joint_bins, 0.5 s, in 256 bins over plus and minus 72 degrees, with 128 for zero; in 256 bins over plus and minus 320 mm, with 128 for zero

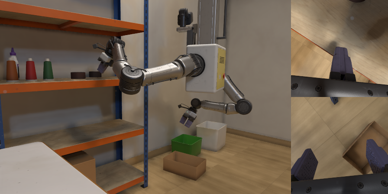R joints -47 -3 -3 142 17 -72 136, 181 -156 450, 39 33 -86, 64 -77 0, 94. L joints 58 65 -30 119 64 -98 -138, 511 395 854, 60 6 -80, 9 -100 0, 0. Torso joints 22. Base. Camera -320 1403 871, 47 -87 -14, -88 -47 0

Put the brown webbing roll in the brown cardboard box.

128 128 128 128 128 128 128 255 140 115 122 110 122 124 120 104 128 128 128 128
